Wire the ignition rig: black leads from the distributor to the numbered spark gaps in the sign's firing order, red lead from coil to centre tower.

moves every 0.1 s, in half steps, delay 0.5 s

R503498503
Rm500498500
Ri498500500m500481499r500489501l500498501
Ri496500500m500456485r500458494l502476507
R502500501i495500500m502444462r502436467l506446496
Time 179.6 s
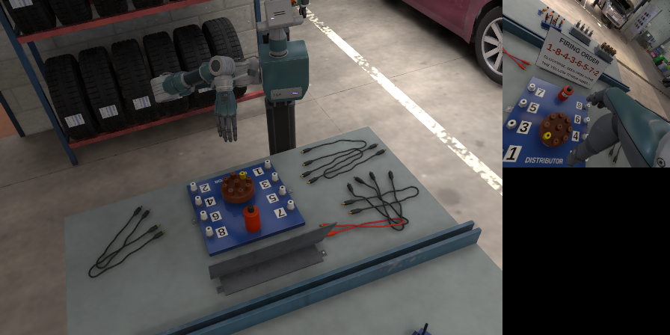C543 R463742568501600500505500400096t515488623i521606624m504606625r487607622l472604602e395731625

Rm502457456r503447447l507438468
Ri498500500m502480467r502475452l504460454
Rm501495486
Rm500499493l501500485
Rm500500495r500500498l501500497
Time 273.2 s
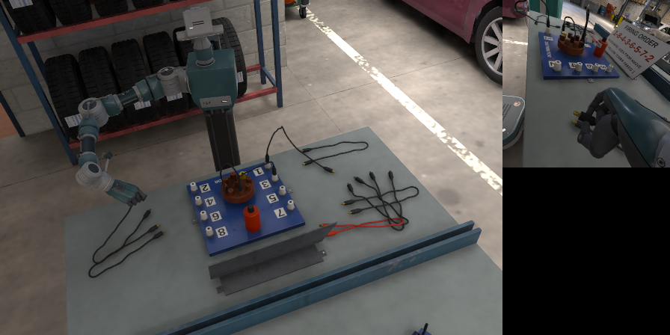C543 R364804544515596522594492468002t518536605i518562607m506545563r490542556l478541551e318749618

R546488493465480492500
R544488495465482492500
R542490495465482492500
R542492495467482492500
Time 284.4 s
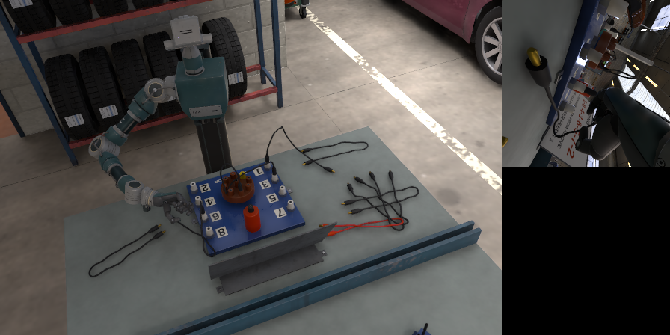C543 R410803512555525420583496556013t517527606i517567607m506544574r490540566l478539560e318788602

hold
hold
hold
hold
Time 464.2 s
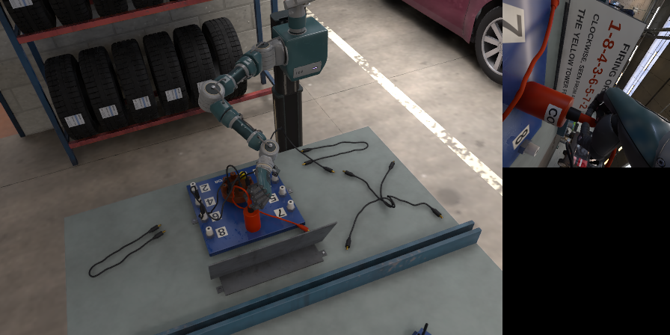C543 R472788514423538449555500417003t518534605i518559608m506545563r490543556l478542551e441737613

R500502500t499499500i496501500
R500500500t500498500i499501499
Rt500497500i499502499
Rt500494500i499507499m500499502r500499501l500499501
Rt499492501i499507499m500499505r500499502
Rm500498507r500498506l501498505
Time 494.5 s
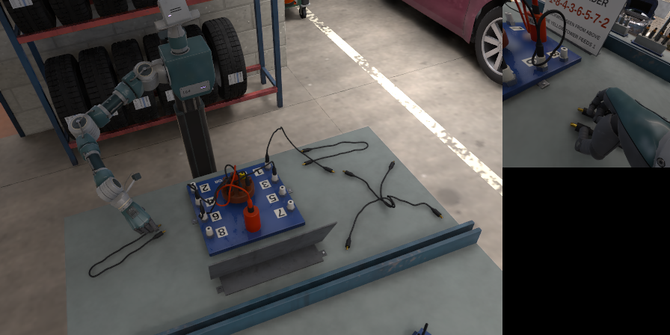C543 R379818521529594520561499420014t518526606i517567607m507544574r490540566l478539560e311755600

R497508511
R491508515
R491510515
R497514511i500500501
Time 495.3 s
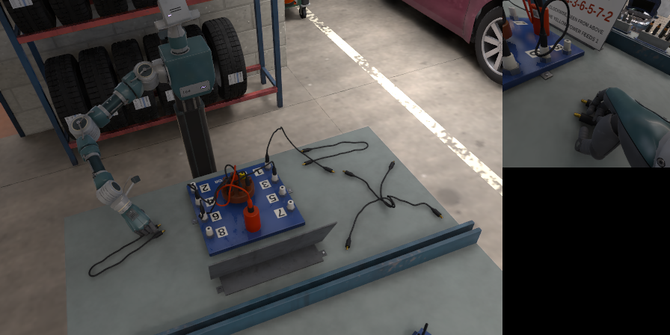C543 R377823524529593521561499421014t518526606i517567607m507544574r490540566l478539560e310757601

hold
Rt500504500
Rt500503500
Rt500503500
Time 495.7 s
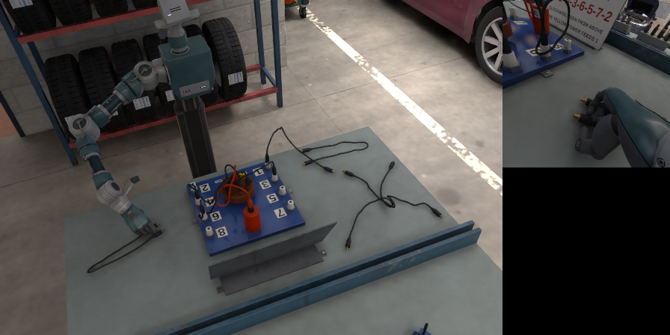C543 R377824524530593520561497421012t518527606i518563606m507544574r490540566l478539560e310758602

Rt500503500
Rt500503500
Rt500504497i500497500m500500499r500500499l501500499
Rt501510494i501491497m500500497r500500497l501500497
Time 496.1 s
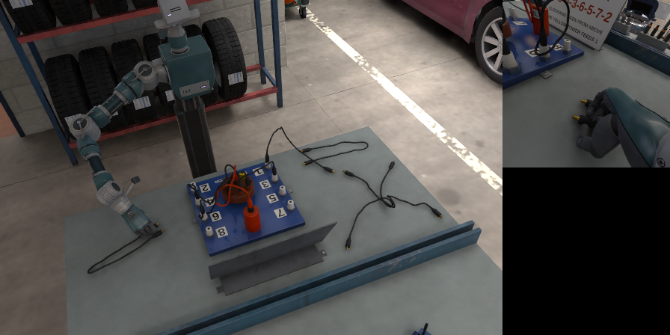C543 R377824523530593520561497421006t518532607i518561605m507544574r490540566l478539560e310758601

R503512503t502516490i503486494
R503506503m500500497r500500497
R505498505t501519489i502487494m500500497r500500497l501500498
R505482505t501518489m500500497l501501498
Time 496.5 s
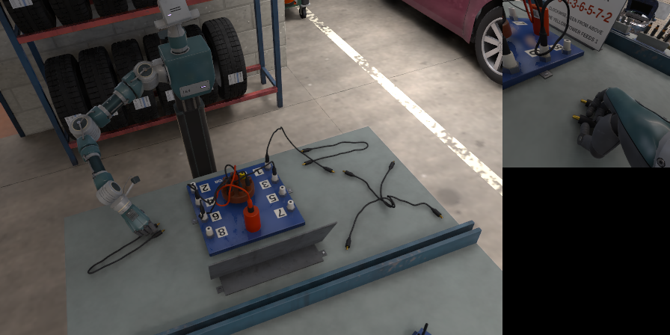C543 R377824523530593520561497421003t518534607i518562606m507544574r490540566l478539560e310758601

R503466505m500500497r500500497l501501498
R501448504t502514492i501489495m500500497r500500497l500500498
R499440504t501509495i501493497m500500497l500500498
R500442502t501508495i501494497m500500497r500501497l500500498
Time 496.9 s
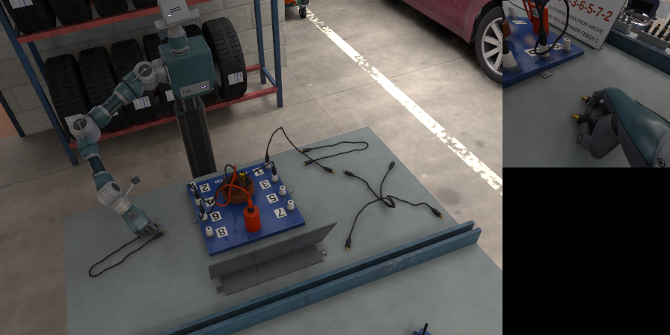C543 R377824523529593521561498421003t519533607i522560605m507544571r490540563l479539557e311758601

R500452502m500500497l500501498
R500470502
hold
Rm500501499r500501499l500501499
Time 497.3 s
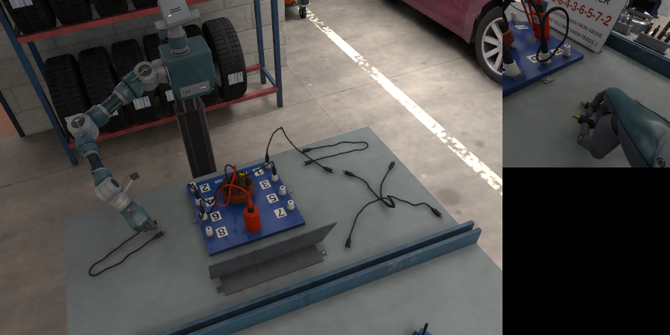C543 R377817524529593522561499421003t518534607i518561607m507544567r490540560l479540554e310756601

hold
hold
Rr499501499
R503502503
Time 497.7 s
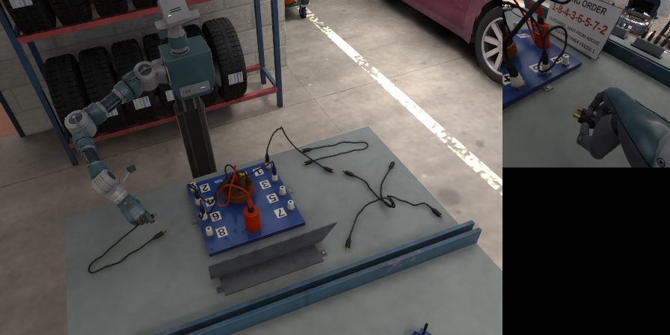C543 R377809524529593522561499421003t518534607i518561607m507544564r490541557l479541552e308752602

R503518503
R501538504e507512496
R500556502e511518495
R500564502e515522492
R503558503t500507497i502493496r500501500
R503542503t500505498i501495497
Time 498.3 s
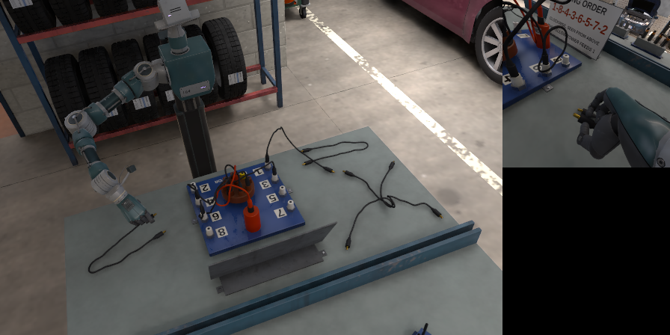C543 R377810524529593522562499421004t518534607i518561607m507545563r490542556l478542551e308752602

R500518502t500502499i500498499r500500499
R501508504t500499500i499501501r500499500
Ri500502501
Rt500497501i500503500
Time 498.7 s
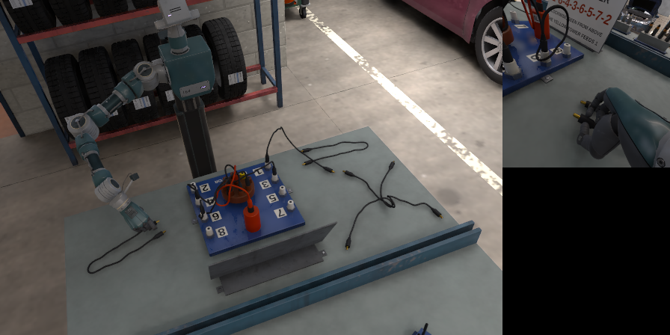C543 R377822524529593522562500421004t518534607i518561607m507545563r490542556l478542551e310756601

Rt500496501i500503500
Rt499496502i499503500
Rt499497501
hold
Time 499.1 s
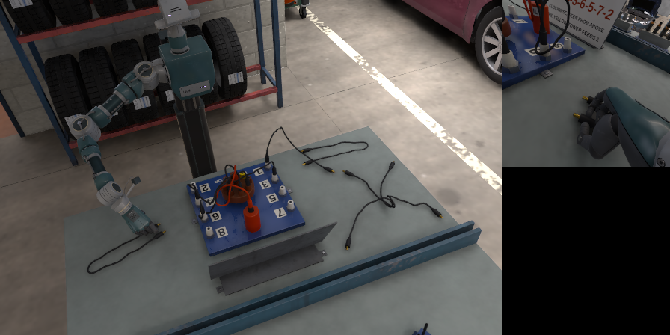C543 R377825523529593522561499421004t519534606i518561607m507545563r490542556l478542551e311758601

R500504502
R500508502t499501499i500499501m499499511r500498510l501497509
Ri500496501
hold
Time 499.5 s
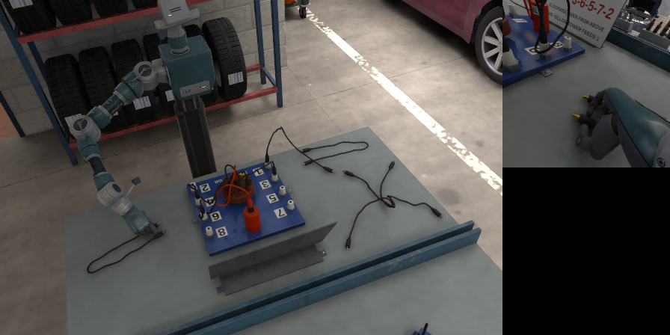C543 R377825524529593522561499421010t519530607i518564607m507545563r490542556l478542551e311758601

Ri500500499
Rt500507498i501495497m500500502r500501499l500501499
Rt501513495i502489494m500500499r500500497l501500498
Rt502517492i503485492m500500497r500500497l501500497
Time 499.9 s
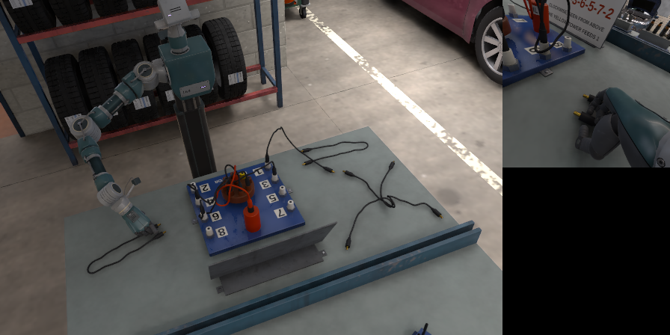C543 R377826523529593521561499421010t518529606i518564607m506544568r490540561l479539555e311758601

R501500506r500500497l501500497
R501490506t502515493i503486493m500500497r500500497
R501476504m501500497r500500497l500500497
R500460502t501510495i502489495r500500497l500500498
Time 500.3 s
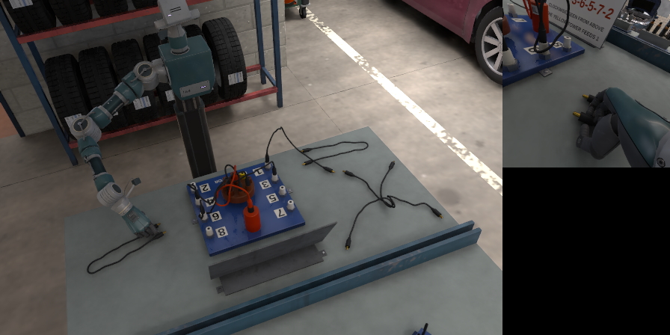C543 R377826523529593521561499421005t518533605i518562607m506543571r490540565l479539559e311758601

R501448504t500505498i501493497m500500497l500501498
R501442504t500504498r500501497l500501498
R500444502i501494497m500501498l500501498
R502450501r500501498l500501498
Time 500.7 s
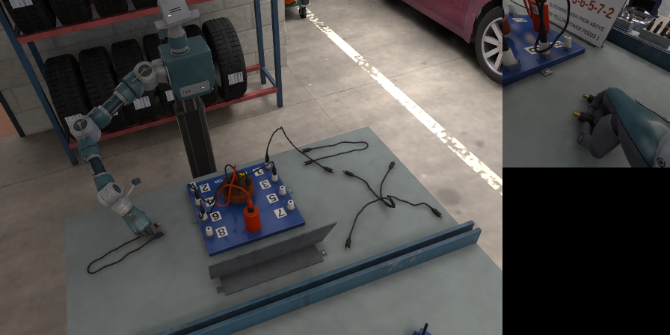C543 R377825523529593522561499421001t518535605i518561607m506543567r490540561l479539556e311758601

R500470502
Rt501508497i501492497m500501499r500501499l500501499
R501498504
hold
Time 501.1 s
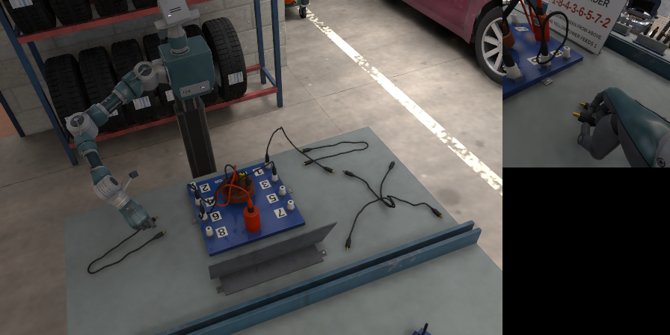C543 R377815524529593521561499421003t517534606i518561607m506543564r490541558l479540553e309755602

Rr499501499l500501500
hold
B503502500
B510506500
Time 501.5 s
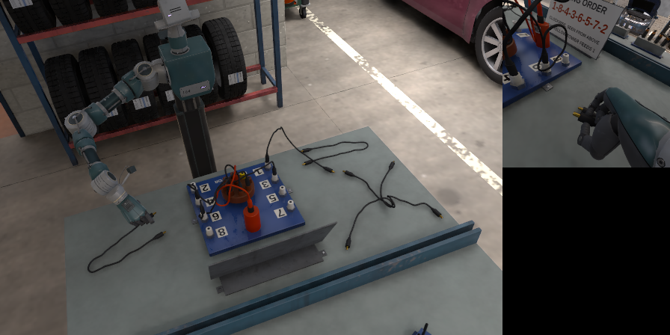C543 R377810523529593522561499421003t517534605i518560607m507545563r490541557l478541551e308753602

B522513500
B534520500
B544525500
B550529500
B552530500
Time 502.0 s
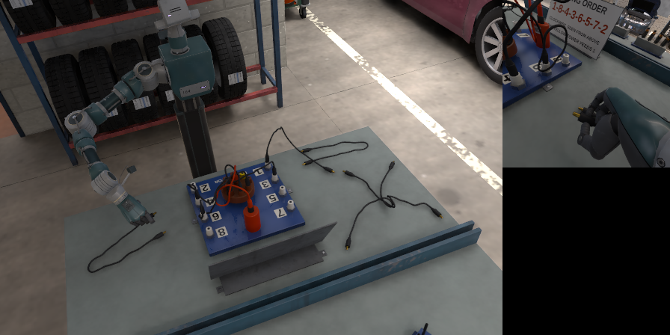C543 R377810523529593522561499421003t518534606i518560608m507545563r490542556l478542551e308752602

B551530499
B547528499
B541524499
B532518500
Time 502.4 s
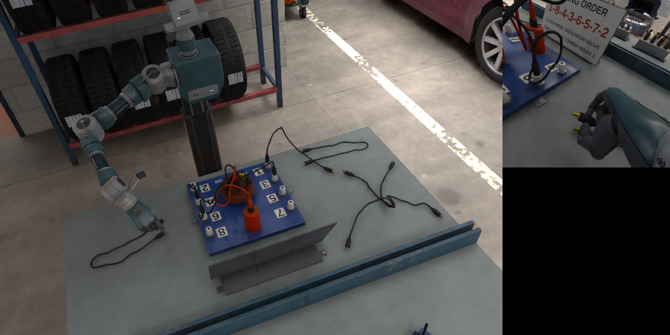C543 R390810513529593522561499421003t518534606i518560608m507545563r489542556l478542551e319753593

B521512500
hold
hold
hold
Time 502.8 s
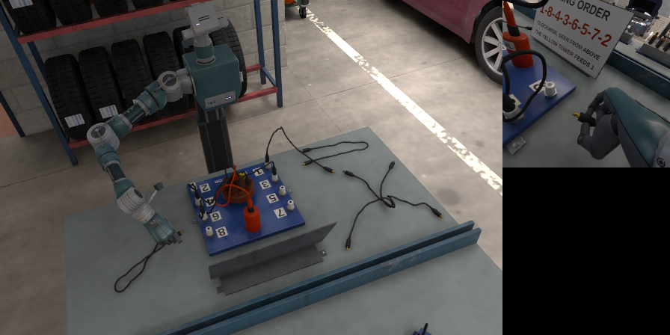C543 R408810498529593522561499421003t518534606i518560608m507545563r489542556l478542551e337752579

hold
hold
hold
hold
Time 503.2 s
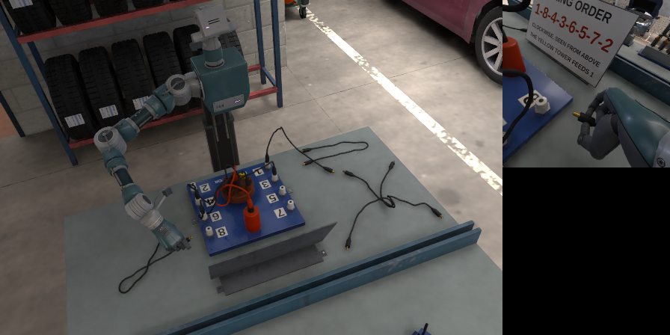C543 R415810492529593522561500421003t518534606i518560608m507545563r489542556l478542551e345752572

hold
hold
R503486497496500501500
R506476490491498504500
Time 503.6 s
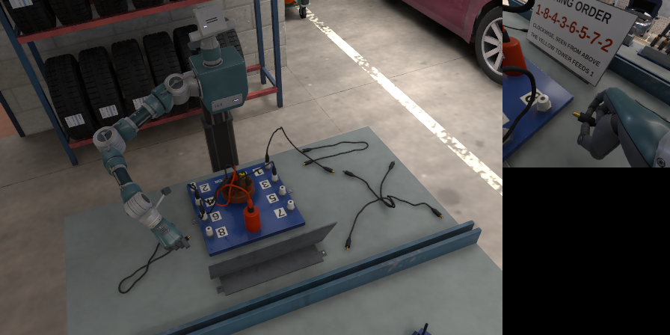C543 R414810493529593522561499421003t518534606i518560608m507545563r489542556l478542551e345753572

R506474492481496507500
R506480499472494511500
R505484503464492513500
R507486502462492514500
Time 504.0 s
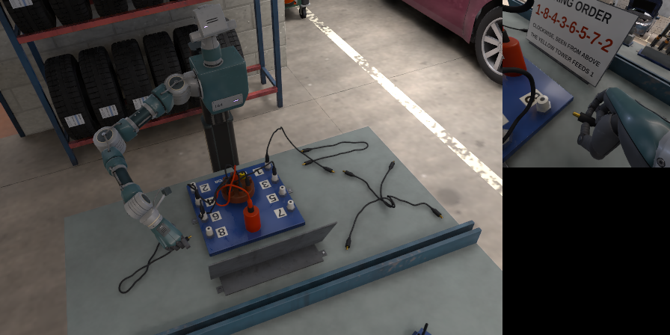C543 R414810493529593522561499421003t518534606i518560608m507545563r489542556l478542551e345752572

R507488502462490512500
R505490503461490510500
R505490505461488510500
R506490507461488510500
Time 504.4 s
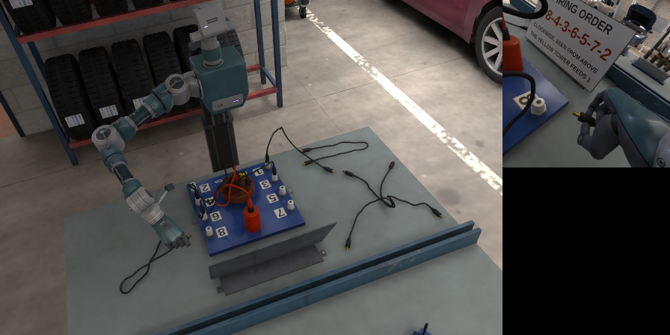C543 R415806491523597509564492423003t518534606i518560608m507545563r489542556l478542551e344751573

R506490507461486508500
R504492507462486505500
R504492509462486505500
R506490509462484505500
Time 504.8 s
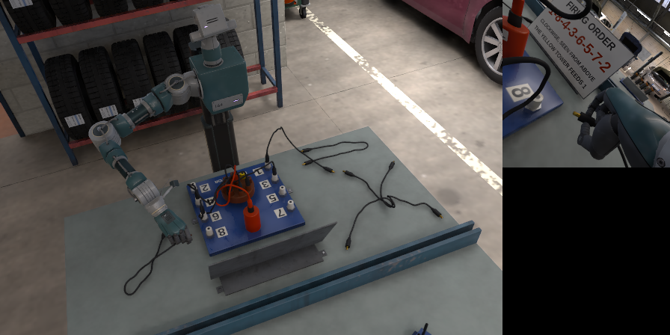C543 R415804490515597483570478432003t518534606i518560608m507545563r489542556l478542551e341749576

R507492511462482505500
R505494511464480503500
R505494513464480503500t501507497i502492495r500501500
R505492511464480503500
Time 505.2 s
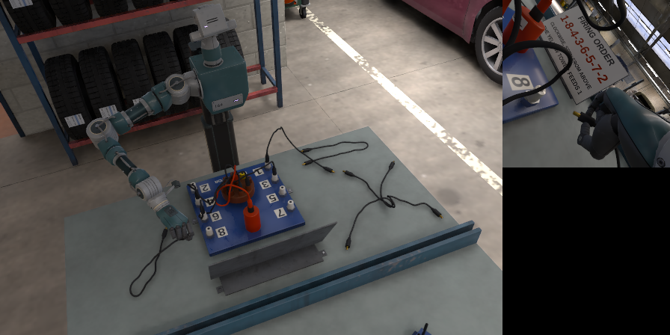C543 R416802489512591459577466446003t518534606i518560608m507545563r489542556l478542551e338748580

R505494513466478503500
R505492513466476503500
R505494513468474502500
R506494515470474504500
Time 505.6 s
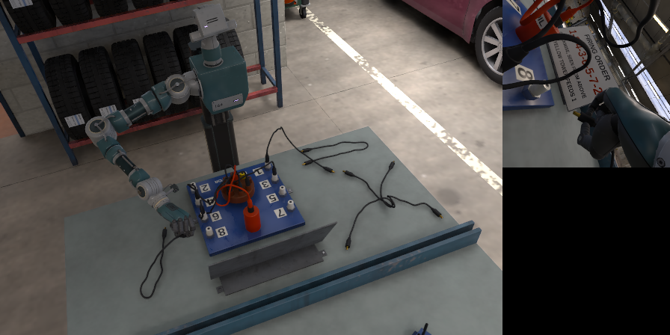C543 R416800490516578439584457467003t518534606i518560608m507545563r489542556l478542551e335748583

R503494514470472504500
R504494516470470504500
R504496516472470503500
R505494513474470503500
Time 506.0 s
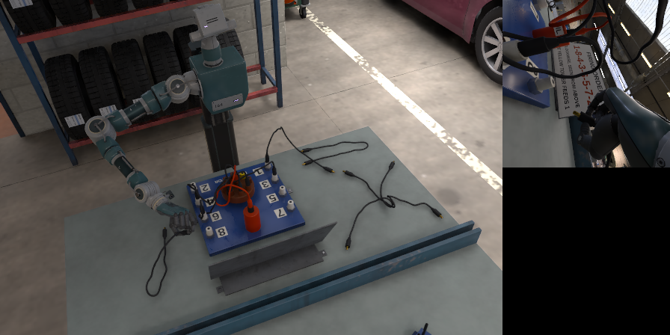C543 R417798491525561425588454491003t518534606i519560607m507545563r490543556l478542551e334749586

R505492513474468504500
R506494515475466506500
R506494517477466506500
R506492517479466505500
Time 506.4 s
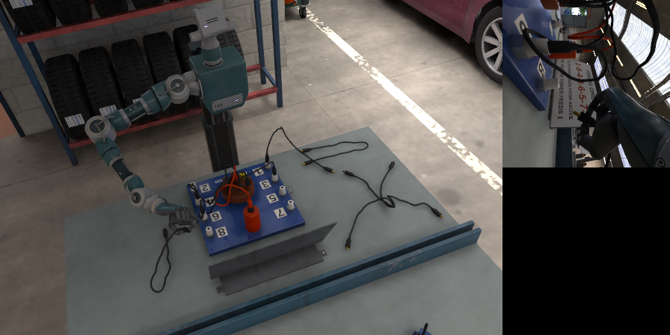C543 R418797493539546420588457518003t518534606i519560607m507545563r490543556l478542551e334749585

R509492518479466507500
R509492518479464507500
R511494520482464509500
R511494520484464508500t500508497i501491496
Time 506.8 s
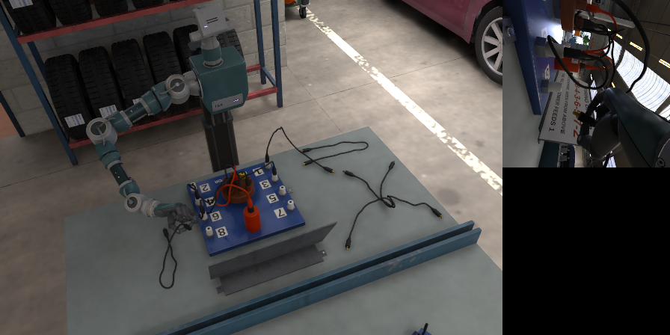C543 R420795496555533423583466545003t518534606i519560607m507545562r490543556l478542551e336750583

R516494521484462510500t500507497i501492496
R518496520486462510500
R523498519486462510500t500508497i502491495
R527500518488464511500t500507497i502492496
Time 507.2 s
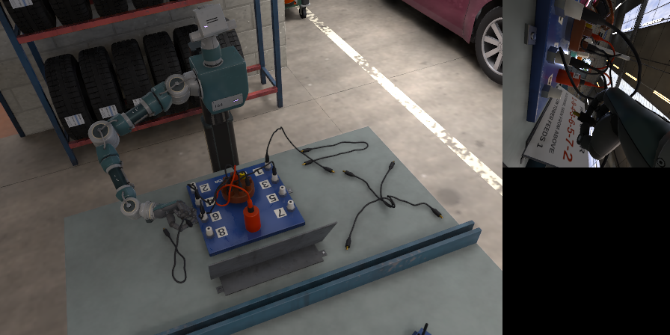C543 R422794499571526435570478567003t518534606i519560607m507545563r490543556l478542551e338751580

R537506515490468511500t500508497i502491495
R544510510492474508500
R546514503495484505500t500507497i500492496
R539514498t500508497
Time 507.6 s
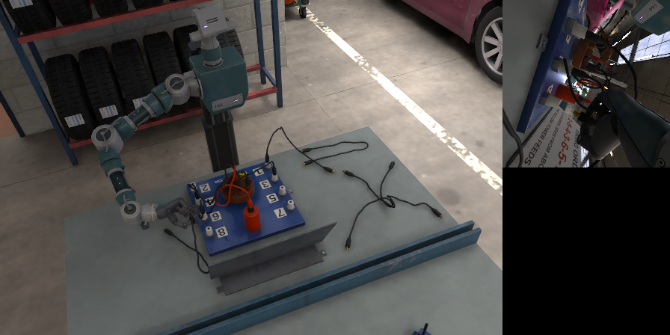C543 R425793504584525452552490585003t518534606i518560607m507545562r490543556l478542551e342752575

R524508498
hold
hold
hold
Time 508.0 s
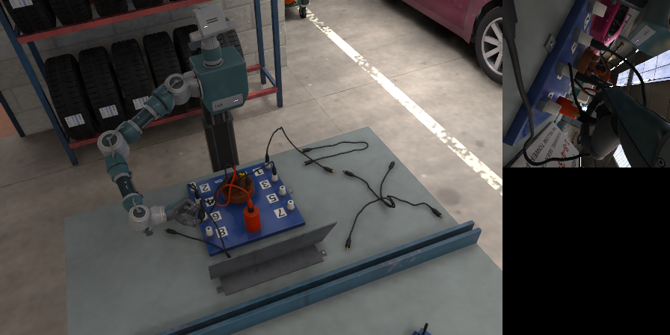C543 R433795506591528469533499594003t518534606i519560607m507545563r490543556l478542551e349754568

hold
hold
hold
R503500503
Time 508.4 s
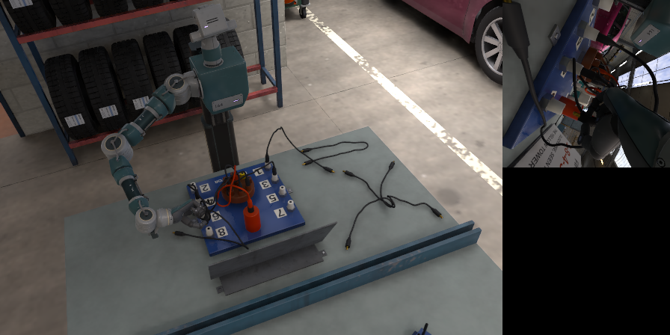C543 R437797506591529469532499595003t517534606i518560607m507545562r490543556l478542551e353756566

R505506503499500496500
R507514502498500492500
R507518502498500492500
R504516501497500495500
R502512501497500497500
R501512504
R501512504
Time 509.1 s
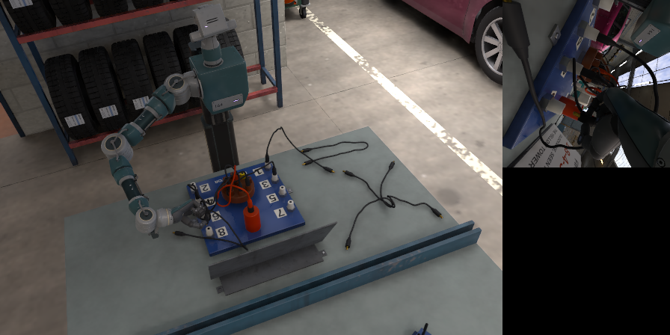C543 R437797506591528469532499595003t517534606i518560607m507545562r490543556l478542551e353756566

R500510502
hold
Rt502509496
Rt502510495i502490495
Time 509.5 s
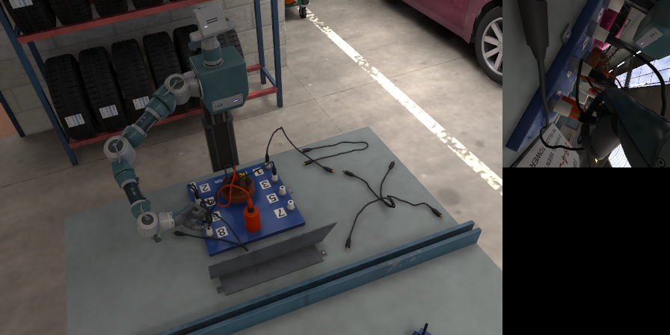C543 R438800505592523469532499595003t517534606i518560607m507545562r490543556l478542551e355759565

Rt502512494i502488494
Rt502514493i503487493
R501504504t502516491i503485491
R499508502t502517491i503484491
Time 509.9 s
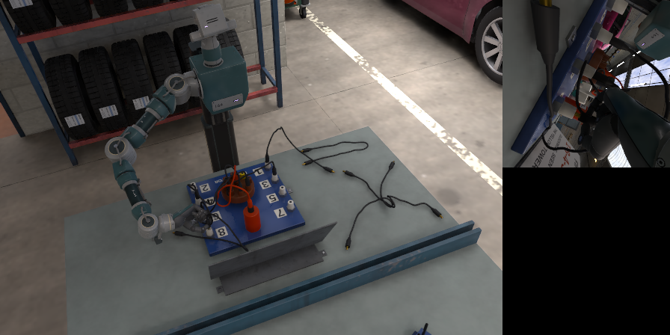C543 R438802505592523469532499595003t517534606i518560607m507545563r490543556l478542551e355760565

R498512499
R494518493
R494522493
R495528495
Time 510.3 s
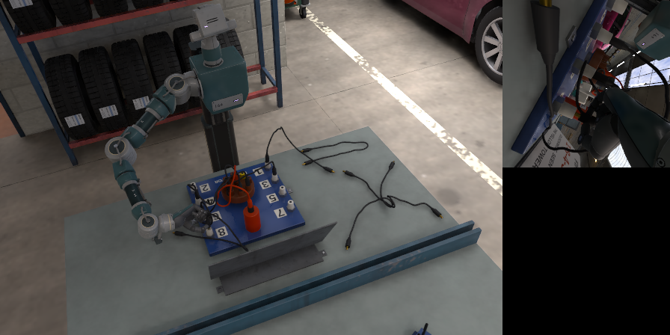C543 R438802505592523469532499595003t517535605i518560607m507545563r490543556l478542551e355760565

R497524497
R498524500
R498524500
R497524497
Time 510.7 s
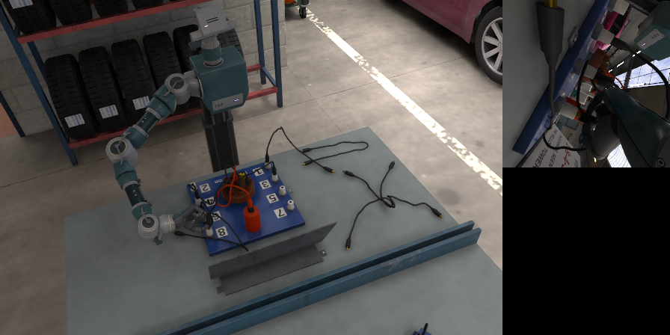C543 R438803505592523469532499595002t516536605i519561608m507545562r490543556l478542551e356761565

hold
hold
R496522499
hold
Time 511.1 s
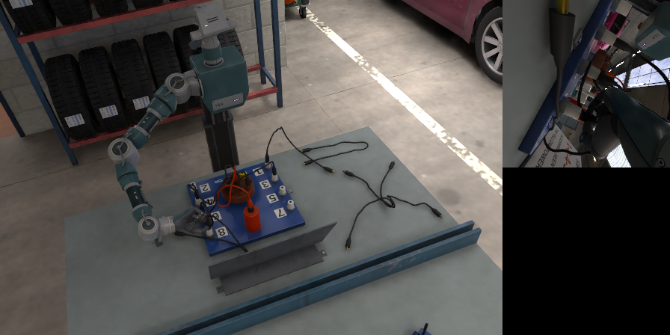C543 R438804505592522469532499595001t515537604i518562608m507545563r490543556l478542551e358762564

hold
R495510503
R493504506
R490510501
R491520496
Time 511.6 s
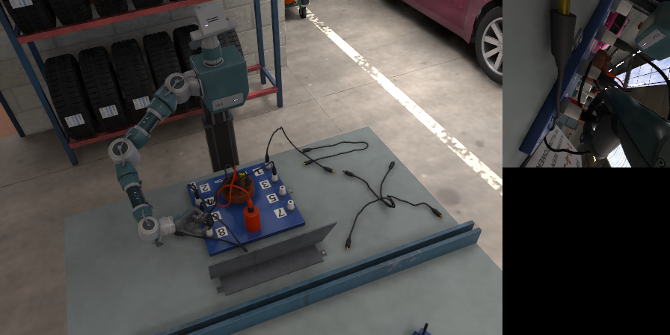C543 R438805505592523469532499595001t515538603i518562608m507545563r490543556l478542551e358762564

R493524498
R496526501
R497526497
R497524495
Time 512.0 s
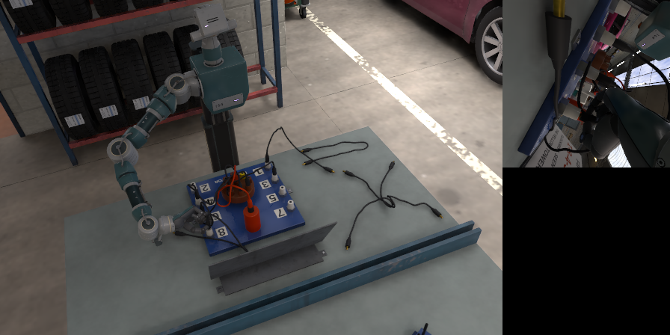C543 R437804505592523469532499595001t516538604i518562609m507545563r490543556l478542551e357761565

hold
R496516499
hold
hold
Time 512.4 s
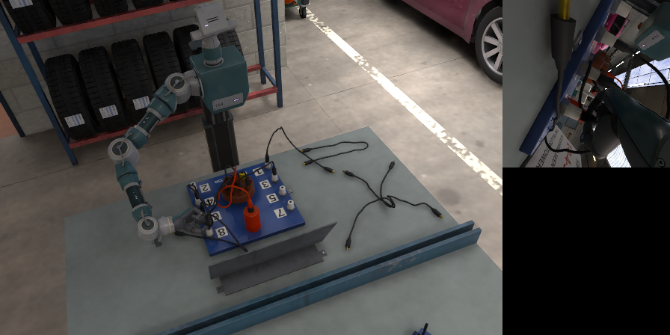C543 R437805505592522469532499595001t515538604i518563609m507545563r490543556l478542551e357762564

R497508505
R498500509
R499498511
R498498509
R498498509
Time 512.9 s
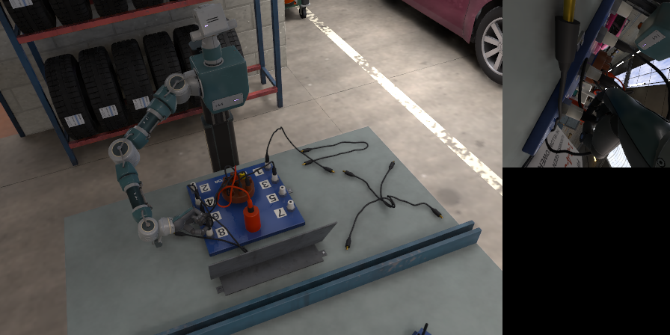C543 R437805505592523469532498595001t516538604i518563609m507545562r490543556l478542551e358762564

Ri503481488
hold
hold
R498502507
